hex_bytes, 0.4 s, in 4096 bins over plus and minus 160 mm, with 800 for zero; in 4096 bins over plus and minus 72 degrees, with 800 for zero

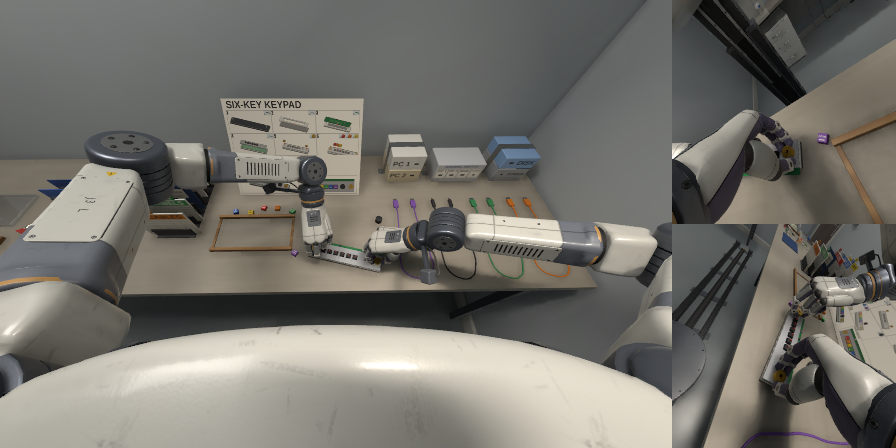R 120 590 248, -1 100 0, -96 -1 28, 15, tips 14 32 125, 24 62 126, 7 62 125, -10 40 66, -22 39 60. L -66 590 295, 0 100 0, -14 0 99, 15, tips 15 -32 125, 24 -63 126, 6 -62 126, -10 -40 66, -22 -39 60. Base. Head 0 58. Camera 627, 0 85 53, 100 0 0

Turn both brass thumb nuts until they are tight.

80B8058047FF80085DFFF8198D57AF7F279C7D97F37A37D58007FF7DF80A80D7E68017FD8057FE803862FFF8147177A57EB8727D48008657CD8018087E580B7FF7DA800800800800800
